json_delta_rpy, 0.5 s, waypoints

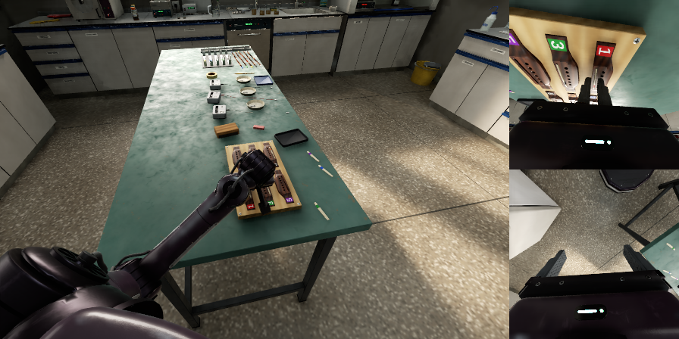R 436 -345 289, 0 0 -100, 0 100 0, 110. L 530 286 42, 37 34 -87, -68 73 0, 12. Camera 126 39 569, 63 36 -69, 49 -87 0

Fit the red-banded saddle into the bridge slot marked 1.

{"right": {"position": {"x": 0.1, "y": 0.8, "z": 0.2}, "rotation": {"roll": 0.0, "pitch": -0.1, "yaw": 0.0}}, "left": {"position": {"x": 6.6, "y": 1.5, "z": 12.0}, "rotation": {"roll": -0.3, "pitch": 0.8, "yaw": 0.1}}}
